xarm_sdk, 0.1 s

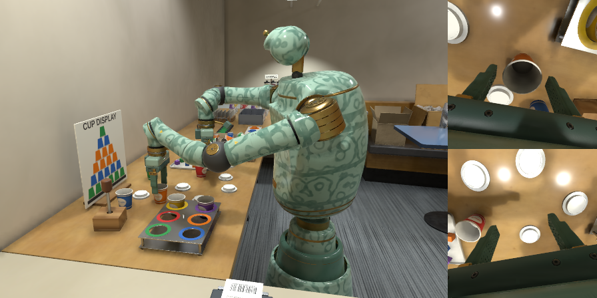R 405 -131 133, 0 1 -100, -5 100 1, 78. L 580 -3 65, 0 -1 -100, 24 97 -1, 78. Base. Camera 401 1097 518, -5 -96 -28, -100 5 -1
right.set_servo_cartesian([405.1, -130.8, 132.5, 179.7, 0.1, -177.2])
right.set_gripper_position(603)
left.set_servo_cartesian([580.2, -3.4, 65.1, -179.5, 0.1, 165.9])
left.set_gripper_position(602)
base.move(0.0, 0.0, 0.0)

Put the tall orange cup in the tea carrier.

right.set_servo_cartesian([405.1, -130.9, 132.5, 179.7, 0.1, -177.2])
left.set_servo_cartesian([580.1, -3.5, 61.5, -179.5, 0.2, 165.9])
base.move(0.2, 0.1, 0.0)
